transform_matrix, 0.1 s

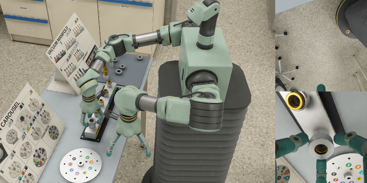R 515 45 944, 0 0 -100, -37 93 0, 46, tips 0 -31 147, 26 15 146, -27 16 146. L 326 360 1162, 0 0 -100, 0 -100 0, 142, tips 0 82 147, 71 -41 147, -71 -41 147. Base. Camera 298 1178 2190, 0 -73 -68, -100 -1 1
right matrix: -0.928 -0.372 0.004 0.515 -0.372 0.928 -0.004 0.045 -0.003 -0.005 -1.000 0.944; gripper: 0.046; thumb: 0.000 -0.031 0.147; index: 0.026 0.015 0.146; middle: -0.027 0.016 0.146
left matrix: 1.000 0.002 -0.001 0.326 0.002 -1.000 -0.003 0.360 -0.001 0.003 -1.000 1.162; gripper: 0.142; thumb: 0.000 0.082 0.147; index: 0.071 -0.041 0.147; middle: -0.071 -0.041 0.147
base: 0.000 0.000 0.000

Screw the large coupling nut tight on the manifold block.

right matrix: -0.502 -0.865 -0.003 0.515 -0.865 0.502 -0.005 0.045 0.006 0.000 -1.000 0.944; gripper: 0.047; index: 0.027 0.015 0.146; middle: -0.026 0.016 0.146
left matrix: 1.000 0.002 0.000 0.326 0.002 -1.000 -0.001 0.360 0.000 0.001 -1.000 1.162
